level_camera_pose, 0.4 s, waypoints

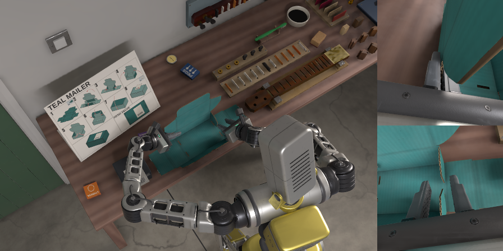R 159 1544 771, -48 66 57, 77 1 64, 30. L -35 1593 752, 76 44 49, 54 -1 -84, 2. Base. Camera 1638, 1 90 44, 100 -1 0
R540886443452566557577501564030 L491898438576544549554499416002 B500500500

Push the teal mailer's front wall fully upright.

R539901441456558568584500554030 L491898438576544549554500416000
